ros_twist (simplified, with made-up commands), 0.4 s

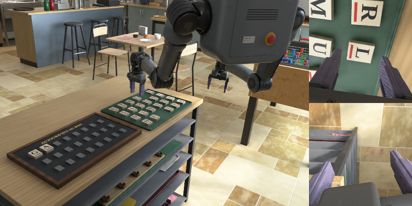R 508 -265 58, 7 0 -100, -67 -74 -5, 94. L 573 249 55, 0 0 -100, 85 53 0, 60. Base. Camera -928 718 688, 85 -33 -41, -34 -94 5

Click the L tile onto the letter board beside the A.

right_twist: {linear: {x: 0.000, y: 0.000, z: 0.000}, angular: {x: 0.00, y: 0.00, z: 0.00}}
right_gripper: {position: 0.094}
left_twist: {linear: {x: -0.002, y: 0.001, z: -0.061}, angular: {x: 0.00, y: 0.00, z: 0.00}}
left_gripper: {position: 0.060}
cmd_vel: {linear: {x: 0.000, y: 0.000}, angular: {z: 0.000}}
